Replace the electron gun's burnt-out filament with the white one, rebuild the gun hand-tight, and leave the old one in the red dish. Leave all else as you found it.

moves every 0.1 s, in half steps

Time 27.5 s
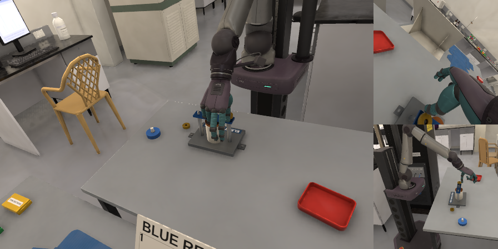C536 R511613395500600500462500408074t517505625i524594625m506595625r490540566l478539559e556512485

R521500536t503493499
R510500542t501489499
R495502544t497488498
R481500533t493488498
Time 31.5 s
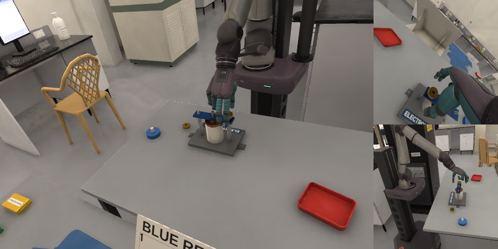C536 R515612410500600500461500408080t515499625i524594625m506595625r490540566l478539559e559509499

hold
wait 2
R499502504t500506500i500494500m500494500
R499504504t500513500i500488500m500488500
Rt500513500i500488500m500488500
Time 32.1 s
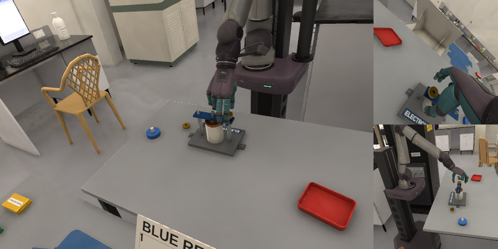C536 R515612410500600500461500408068t515505624i524588625m506589626r490540566l478539559e559509499

Rt500512500i500488500m500488500
Rt500511500i500488500m500488500
Rt500510500i500488500m500488500
Rt500509500i500487500m500487500
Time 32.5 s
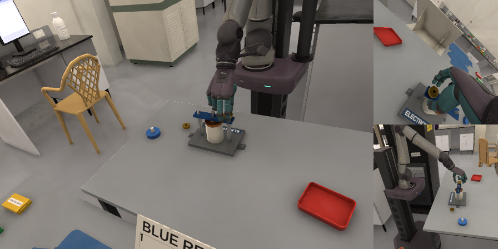C536 R515613410500600500461500408041t515518624i524574626m506575626r490540566l478539559e559509499

Rt500509500i500489500m500488500
Rt500510500i500494500m500494500
Rt500500499i499499499m500499499
Rt501505498i499497499m500497498r500500499l500500499
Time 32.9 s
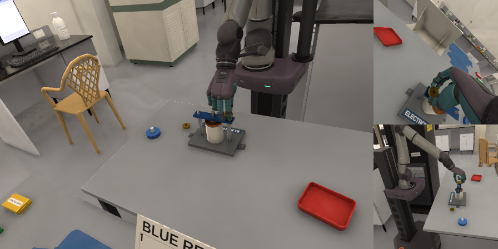C536 R515613410500600500461500408024t515525625i524564626m506565626r490540566l478539559e559509499

R500500502500496500500t501510497i499494498m500494497r500500497l501500497
R499498504502480500500t501513497i499493498m500494497
R499498504500462500500t501514497i499492498m500492498r500500497
R499496504500444500500r500500497l501500498
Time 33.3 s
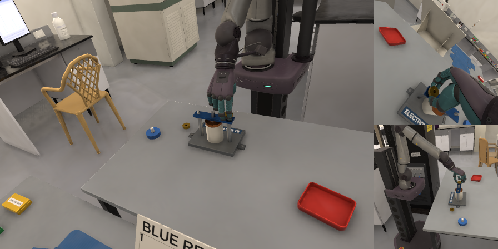C536 R515613410500600501470501405023t515526624i524563625m507564625r490540563l479539556e557509498

R500496502498432500500l500500498
R500496502498424500500t501512497m499492497r500500497l500500498
R500496502498422500500r500500497l500500498
R500494502498432500500
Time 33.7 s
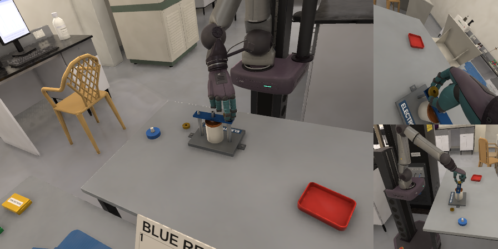C536 R515613410500600501505501400022t515526624i524563626m506564626r491540560l479539554e552510495

R500492502498456500500r500501498l500501498
R500492502
hold
Rt501513497m500493497r499501499l500501499
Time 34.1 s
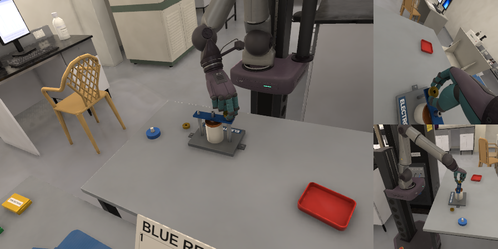C536 R515612410500600500529500404022t515526624i524563625m506564625r491540558l479540552e549511493

hold
hold
R502484502500506500500r500502499l500501499
R506472503500512500500
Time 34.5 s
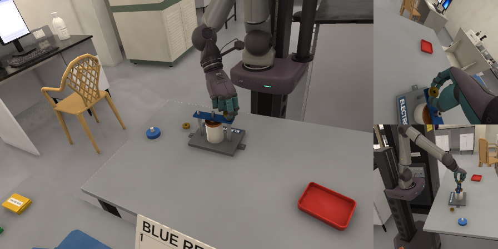C536 R515612410500600500529500404022t515526624i524563625m506564625r490541557l478541551e550511493

R523466506500522500500
R545476507500528500500
R570512509500530500500
R584552509500532500500
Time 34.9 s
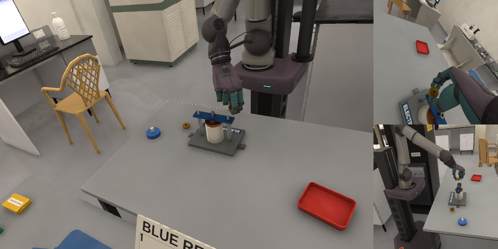C536 R521608411500600500515500401022t515526624i524562625m506564625r490543556l478542550e555509500

R586588507500532500500
R578598506500530500500
R554582506500524500500
R531556507500516500500
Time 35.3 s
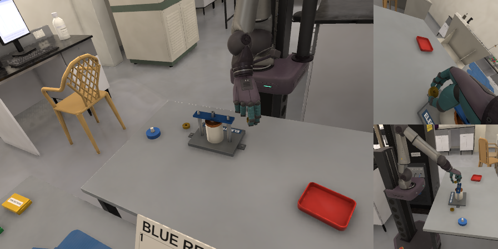C536 R534621411500600500499500400022t515526624i524562625m506564625r490543556l478542550e555509497

R513534506500510500500
R509526505500506500500
R508522503500506500500
R506522503498506500500
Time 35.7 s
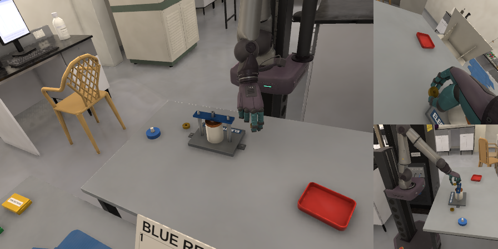C536 R537628412500600500493500400022t515526624i524562625m506564625r490543556l478542550e554510494

R508524503500506500500e486504484
R508524503500506500500e487506482
R508522501500506500500e493506479
R508526503500508500500e500506474
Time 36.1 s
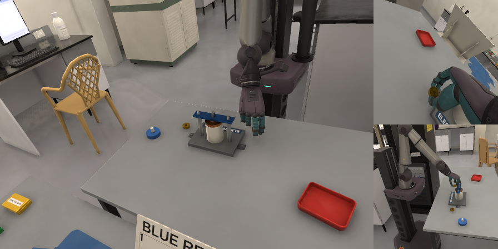C536 R538632412500600500489500401022t515526624i524562625m506564625r490543556l478542550e551511491

R507532505500512498500e522508463
R505536505500514500500
R504538503500516500500
R500530500500514502500
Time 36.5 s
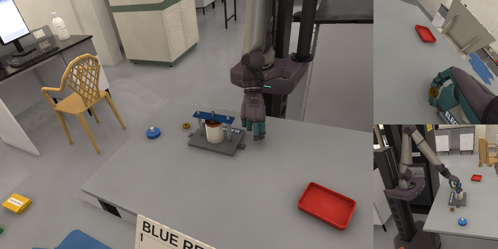C536 R539639412501600501482501402022t515526624i524562625m506564625r490543556l478542550e557512484

R498522502
R496512501498504502500
hold
hold
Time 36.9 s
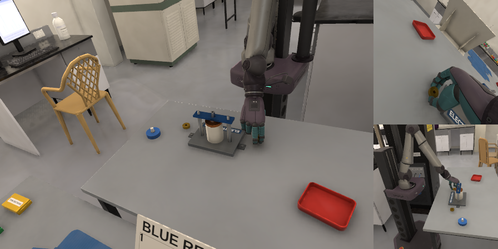C536 R539642412500600500478500403022t515526624i524562625m506564625r490543556l478542550e562514479

hold
hold
Rt500507499i499496499m500497499
Rt500501500i500499500m500499500
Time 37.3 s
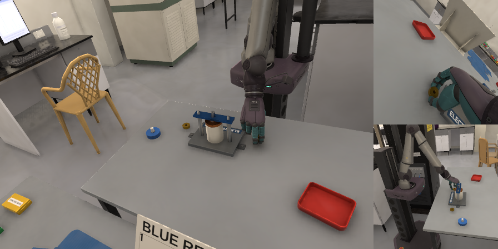C536 R539642412500600500478500403023t515525624i524563625m506564625r490543556l478542550e562514479

R499496504t500498500i500502500m500502500
R499494504t500496500i500504500m500504500
R499484504500502500500t500490500i500514500m500512500r500499502l500499501
R500472502500506500500t500479500i500525500m500523500r500497503l501497503
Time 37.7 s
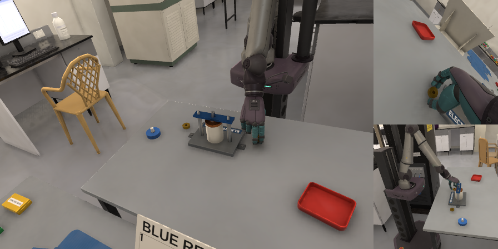C536 R539640412500600500477500403040t515518625i524572626m506573626r490542557l478541551e562514480

R500460502500506500500t500480500i500524500m500523500r500498506l500498504
R498454502500506498500t500487499r500499504l501499506
R495452503500506500500i499506499r500500503
R493450503500506500500r500500502l501500504
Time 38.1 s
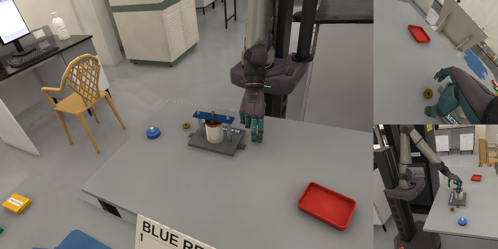C536 R539633412500600500473500404075t515501624i524592625m506592626r490540562l479540557e558511489

R493450503500506500500r500500502l500500502
R490452502500506500500r500500502
R487452504t500500501r500500502l500500501
R490454502500504500500r500500502
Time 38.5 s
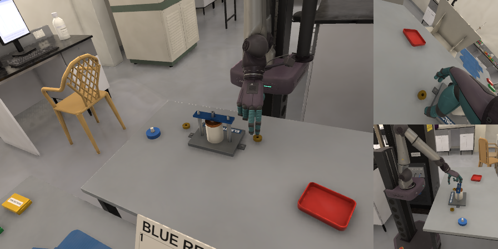C536 R537626412500600500471500404076t514501624i523593625m506592626r490540564l478540559e552510499

R489454504
R489458504500504500500
R487464504
R485470504
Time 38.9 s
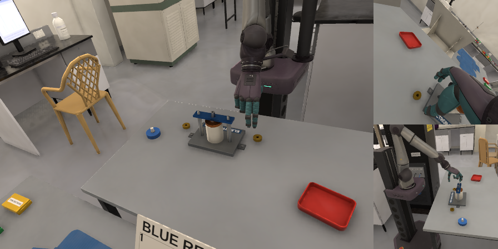C536 R535618413500600500469500405076t514501625i523593625m506592626r490540566l479540559e553509505

R485472504500502500500
R485472504
R485474504500504500500
R483474504
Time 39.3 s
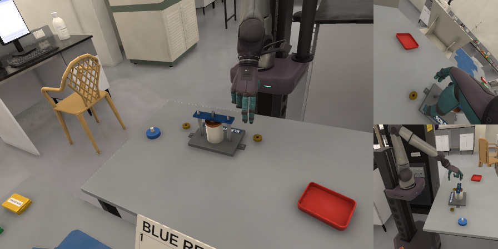C536 R533614413500600500467500405076t514501625i523593625m506592626r490540566l479540559e555509508

R483472504
R481470503500502500500
R473466506500504500500
R463462506e473502530
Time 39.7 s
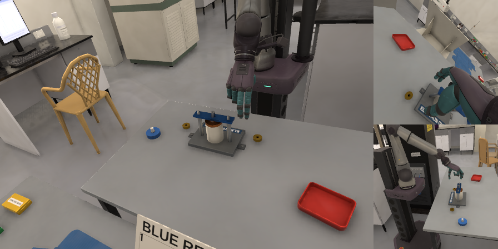C536 R529609413500600501466500406076t514501625i523593625m506592626r490540566l479540559e554509511

R454460509498506498500e460504534
R450458509498506498500e450508539
R431452512498508500500e433514544
R413452513500508500500e412522547
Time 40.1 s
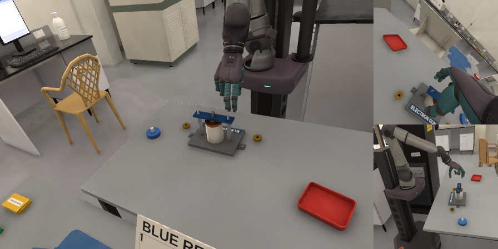C536 R520602414500600500462500407076t514501625i523593625m506592626r490540566l479540559e547510517

R401482515500510500500e400526535
R403526516500512500500e399530515
R427576511500512500500e413526485
R456604508500512502500e446516457
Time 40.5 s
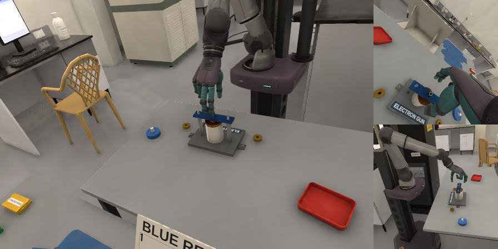C536 R506604416501600500457500410076t514501625i523593625m506592626r490540566l479540559e530514521

R481606503e477504440
R498592502500504502500e497498437
R502564502e504498450
R502540502500502500500e505498466
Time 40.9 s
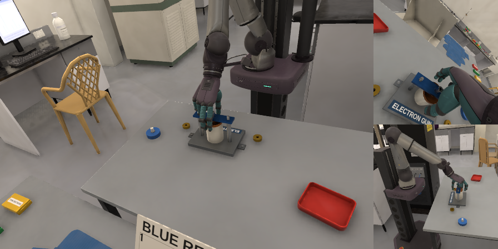C536 R503621416500600500454500411076t514501625i523593625m506592626r490540566l479540559e526515512

hold
hold
R502500502
hold
hold
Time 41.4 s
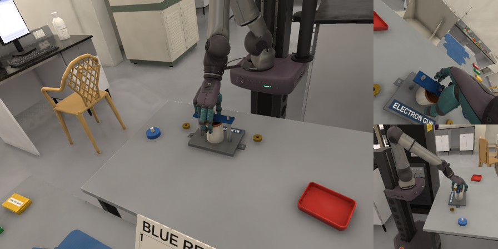C536 R503623417500600500453500412076t514501625i523593625m506592626r490540566l479540559e527515509

R500500502t501503500i500494501m500495500
R500502502500498502500t501510500i500487501m500488500
Ri500487500m500488500
Rt500509500i500490500m500488500
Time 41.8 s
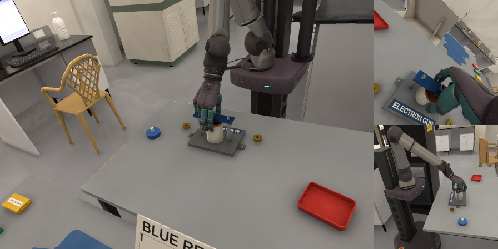C536 R503624417500600500454500411056t515510625i523580626m506581626r490540566l479540559e527515509

Rt500509500m500495500
Rt500499500i500499500m500499500
Rt500509499i500495499m500495498r500500499l500500499
R502498502t501521497i499489498m500489497r500500497l500500497
R502492502t502529495i499486498m500486496l501500497
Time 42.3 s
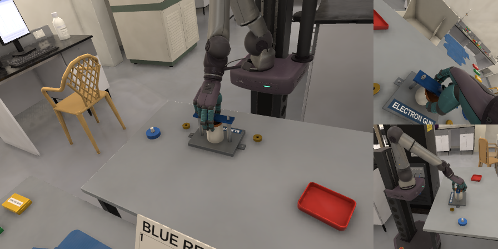C536 R503624417500600500454500411051t515512625i524578625m506578625r490540564l478540558e527515509

R502480502t502527495i499486498r500500497
R500458502t502530494i499483497m499484496r500500497l501501498
R500432502l500500498
R500404500r500500497l500500498
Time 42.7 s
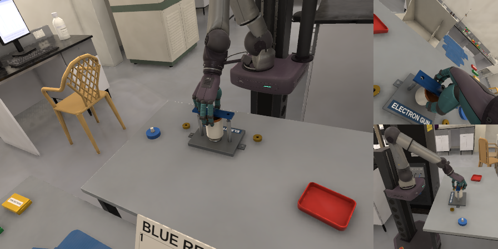C536 R503617417499600500454500411050t515512625i524577626m506577625r490540561l479540555e528515513

R502380500i498484497l500500498e495506570
R504366499m500485496r500501497l500501498e477518573
R509362495e466524564
R518366487l500501498e478518539
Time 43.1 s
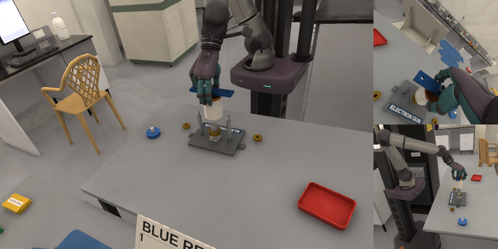C536 R504596416499600500454500411050t515512625i524577626m506577626r490541558l479541553e526517525

R532380475r499501499e480512509
R555428456e490500474
R572486440
R579538433r500501499l500501499
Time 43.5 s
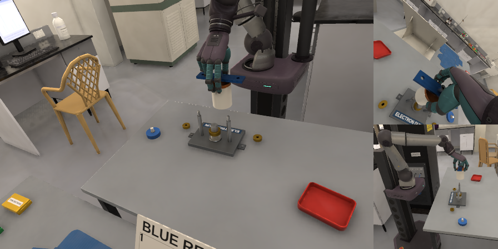C536 R513586408500600500454500411050t515512625i524577626m506577626r490542557l478541551e524517523

R579566433
R578580437
R576586439
R572590442
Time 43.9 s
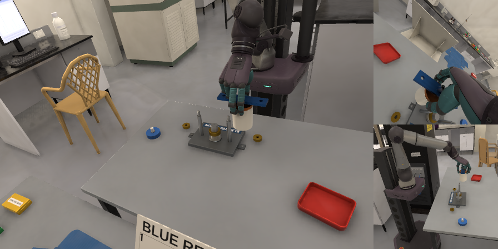C536 R525600397500600501454500411050t515512625i524577626m506577626r490542556l478542551e526515507

R562596449
R551604459
R539608470
R527598482
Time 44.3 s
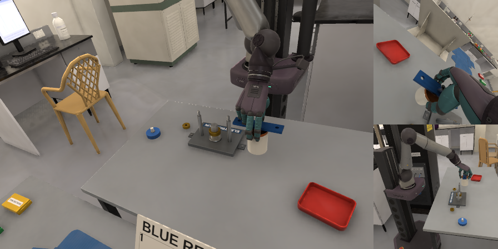C536 R534618389500600500454500411050t515512625i524577626m506577626r490542556l478542551e523519490

R515580492
R506550499
R502528502
hold
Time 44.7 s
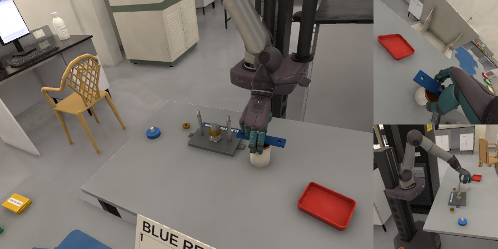C536 R535628388500600500454500411050t515512625i524577626m506577626r490542556l478542551e522523482

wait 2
R500500502t502523496i499488498m500488497r500501500
R500498502t501508499i500496499m500496499r500501500
Rt500499500i500501500m500501500r500499500
R499494504t500497500i500503500m500503500r500499500
R499486504t500496500i500505500m500505500
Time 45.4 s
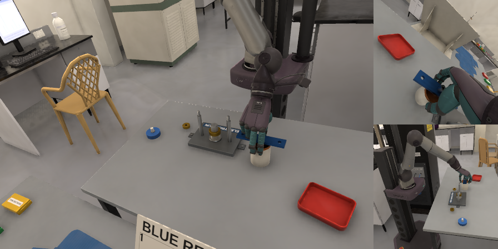C536 R535628388500600500454500411055t516509625i524579625m506579626r490542556l478542551e522523481

R495474507t500489500i500514500m500515500r500499504l500498503
R485456516t499493500i500511500m500512500l500499503
R471444528500498500500t499497500i500506500m500507500r500499507l501498506
R451438545l501499503
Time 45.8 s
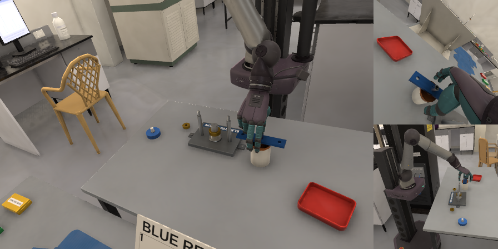C536 R534623389499600500454500411075t515501625i524591626m506591626r490541560l478541553e523520487

R434442561r500499504l501498503
R420450571500498498500r500500502l501499503
R416458576r500500502
R413468578500496498500l500500502
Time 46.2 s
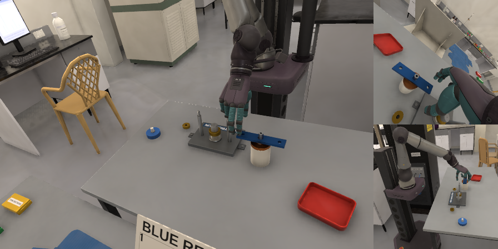C536 R521613401500600500455500411074t515502625i524591626m506591626r490540565l479539558e525516503

R413480578r500500501
R420508573e486508569
R427540566500498500500
R448574549
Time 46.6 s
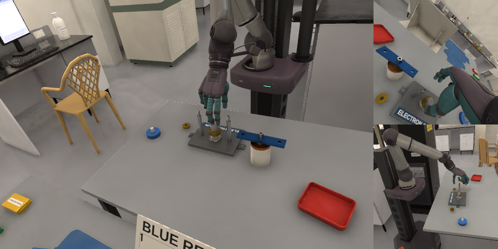C536 R509612412500600500456500410074t515502625i524591626m506591626r490540566l479539559e523517516

R467596531500498500500
R486596514
R497582506
R501554504e512496445
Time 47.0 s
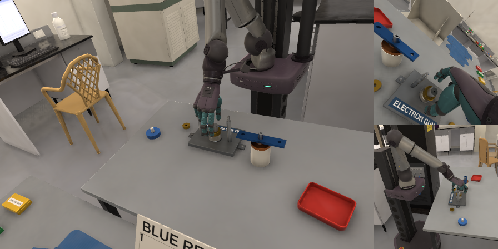C536 R503628417501600500457500409074t515502625i524591626m506591626r490540566l479539559e520518509

R501532504
R501514504
hold
hold
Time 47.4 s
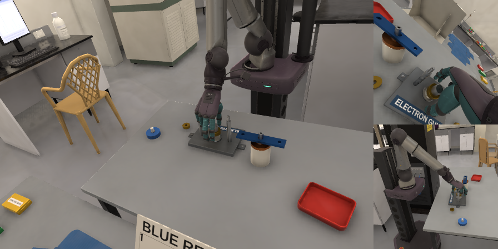C536 R504633417501600500457500409074t515502625i524591626m506591626r490540566l479539559e521518504

hold
R500498500t500504500i500495500m500494500
R498498500500498502500t500510500i500489500m500488500
Rt500510500i500489500m500488500
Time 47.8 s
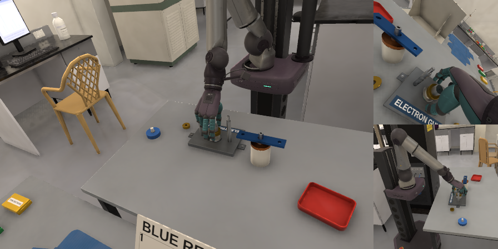C536 R503633417500600500458500409060t515509625i524583626m506583626r490540566l479539559e521518504

Rt500510500i500489500m500488500
Rt500509500i500488500m500487500
Rt500509500i500487500m500487500
Rt500509500i500487500m500488500
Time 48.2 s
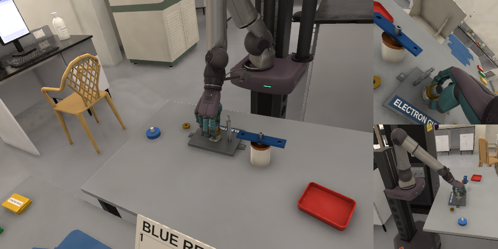C536 R503633416500600500458500409036t515519625i524570626m506569627r490540566l479539559e521518504

Rt500511500i500499500m500499499
Rt501515496i498492497m500492496r500500499l500500499
Rt503531490i497484494m500484492r500500497l500500498
Rt505541482i497476491m499476489l501500497
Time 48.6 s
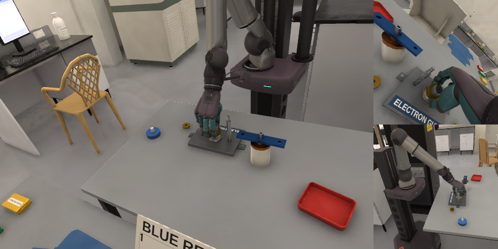C536 R503633417500600500458500409032t514521624i524569625m506568625r490540564l479539558e521518504

R502500502500496500500m499477490r500500497l501501497
R502500502500478500500t506542483i497475492m499476490r500500497e442530536
R504500503500456500500r500500497l501501498e379576579
R504500503500438500500r500500497l500500498
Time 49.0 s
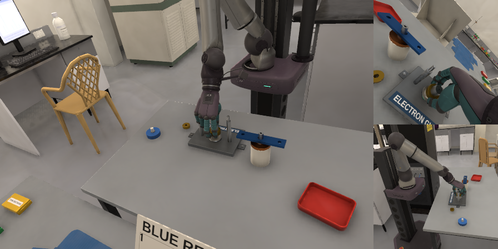C536 R503633416499600501467500405031t517521624i526568626m505567625r490540561l479540555e514522509

R504498503498430498500
R504498503498440498500t501542482i494476491m501478490r500501497l500500498e367650587
R506498503498456498500e402634562
R512500502500468500500t495541483m501480491l500501498e412646545
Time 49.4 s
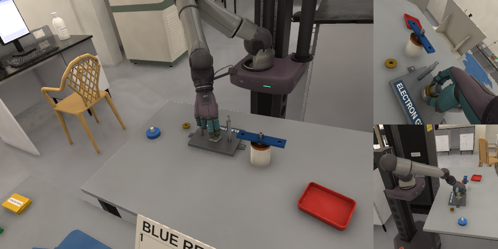C536 R503633416500600500502500400030t523522624i525569626m506566625r490541558l479540552e491544524

R510498503500476500500t494541483r499501498e413682541
R512498502500480500500e413730529
R506498503t494541482r499501499l500501499e430760508
R502498502e458714496
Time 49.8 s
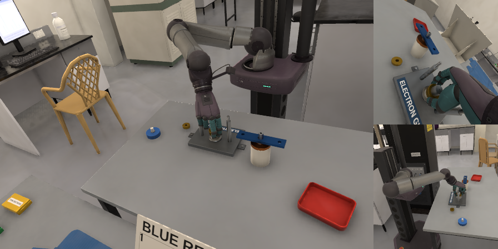C536 R503633416499600500513500401031t517522624i525568626m506568626r490542556l478541551e477578530

Re481632491
hold
R500498502
Rt501541483m499476489r500501500
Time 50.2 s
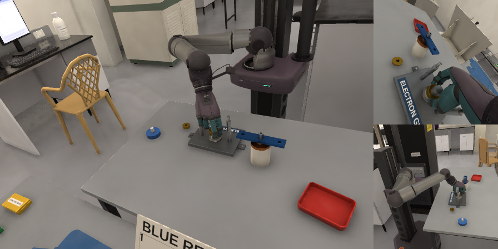C536 R503633416500600500513500401031t514522624i525568626m506568626r490542556l478542551e475594528

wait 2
Rt501530490i497483495m500483493
R500496502t500509498i499495499m500495498
Rt500499500i500501500m500501500
Rt500497500i499503500m500503500
R500496500500508500500t499495500i499505500m500505500r500499500l500500501
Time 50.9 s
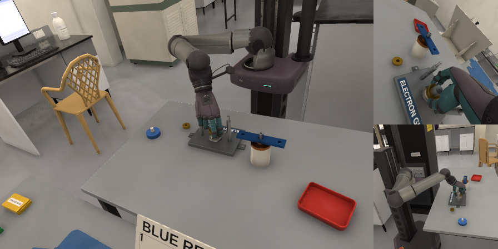C536 R503633417499600500513500401035t515520624i526570626m506570626r490543556l478542551e475594528

R500498498500518498500t500485500i500517499m501517499r500500503l500499501
R501498496500524498500t500479500i498527498m501525499r500498506l501498505
R501498494500526500500t501484500i499519499m500519499r500499504l501499504
R503498496500518500500m500508499r500497504l500499503
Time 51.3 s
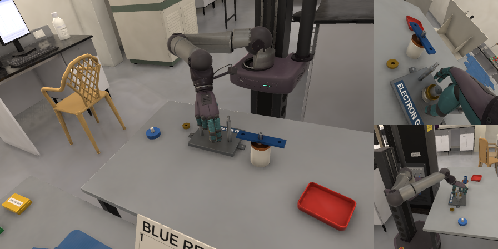C536 R503632416500600500501500400078t515501624i524595625m506593626r490541561l479540555e475591528

Rt500498500i500500501r500498503l501499503
Rr500499503
Rt500501500l501499502
Rr500501502l500500502
hold
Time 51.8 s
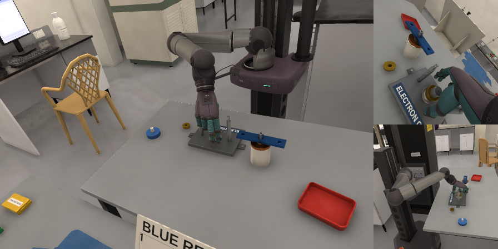C536 R503632416500600500497500400080t515500624i524595626m506594625r490540566l479539559e475590527

hold
hold
hold
R502500500
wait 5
Re500496500
Re500492502
Re500488502
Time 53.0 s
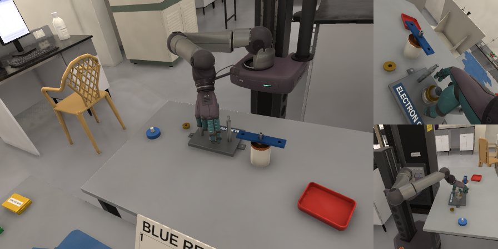C536 R503633415500600500497500400080t515500624i524595626m506594625r490540566l479539559e475590527

Re498486500
hold
Re498484500
R502502500e500482500
